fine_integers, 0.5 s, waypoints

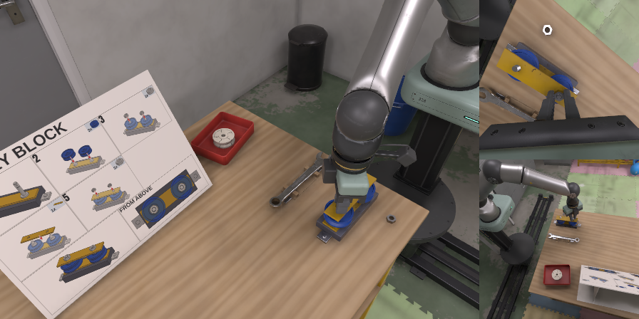R 672 37 75, 0 0 -100, 76 65 0, 16. Camera 1095 220 662, -46 -52 -72, -70 71 -6
67201,3688,7479,13139,28512,13,1577

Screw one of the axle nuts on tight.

67209,3710,7497,20385,23880,-4,20
